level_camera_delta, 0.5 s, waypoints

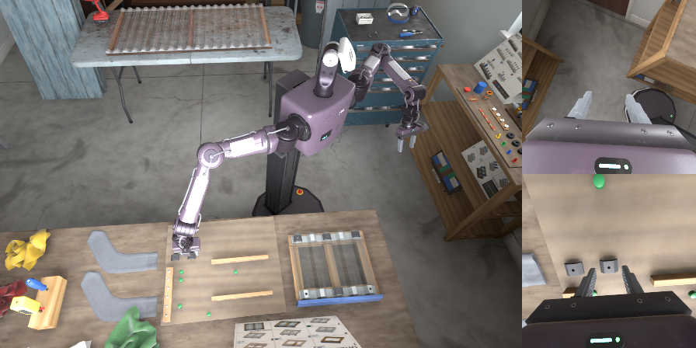R -297 1355 513, 0 100 0, 99 0 10, 47. L 754 1199 1017, 15 93 -34, -93 1 -38, 62. Base. Camera 1404, 1 82 58, 100 -2 0

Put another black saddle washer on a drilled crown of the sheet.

R501527501500503500500 L500500500500500500500 B500500500
